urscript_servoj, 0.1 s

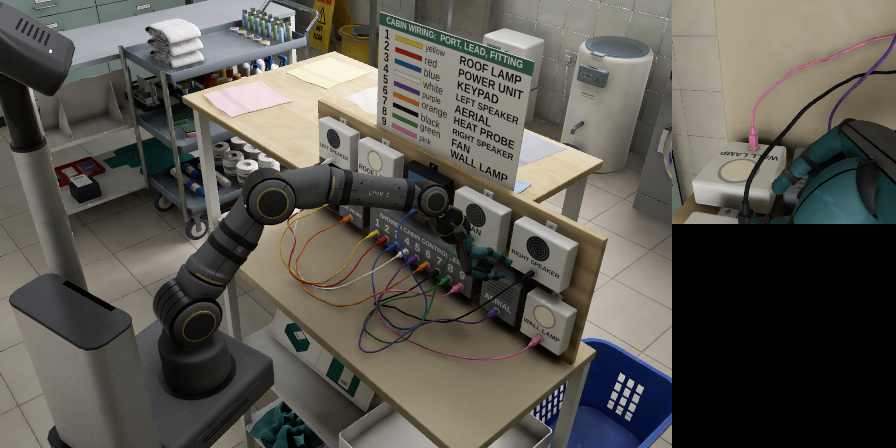R joints 21 36 -22 72 -7 38 -149, 511 -430 230, 45 -86 -23, -11 20 -97, 12, tips 12 22 105, 13 57 105, 5 36 62. Torso joints 574. Base. Camera -546 -762 1054, 68 48 -56, 57 -82 -1
servoj([0.3734, 0.6270, -0.3909, 1.2602, -0.1160, 0.6649, -2.6044])
rq_move(216)
set_thumb([0.012, 0.022, 0.105])
set_index([0.013, 0.057, 0.105])
set_middle([0.005, 0.036, 0.062])
set_torso([0.574])
set_base([0.000, 0.000, 0.0000])

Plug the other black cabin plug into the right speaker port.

servoj([0.2418, 0.3168, -0.4612, 1.5731, -0.2402, 0.6707, -2.5456])
rq_move(196)
set_thumb([0.012, 0.018, 0.105])
set_index([0.013, 0.061, 0.105])
set_base([0.000, 0.000, 0.0001])
